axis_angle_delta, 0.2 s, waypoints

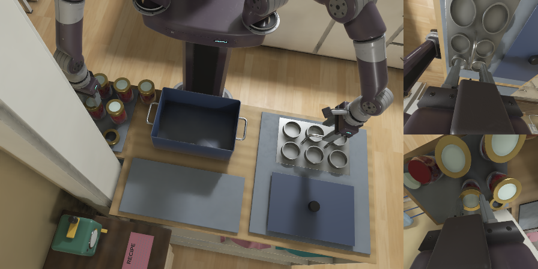R 403 -329 110, 0 0 -100, 14 99 0, 39. L 376 474 138, 0 -17 -98, 100 0 0, 46. Base. Camera 869 96 1080, -39 -3 -92, -18 98 4

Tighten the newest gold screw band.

right position: -0.1 0.0 -1.3; rotation: -0.02 0.02 -1.00 2.6; gripper: 3.9
left position: 0.1 -0.1 0.0; rotation: 0.43 0.90 0.01 0.2
base: 0.0 0.0 0.0
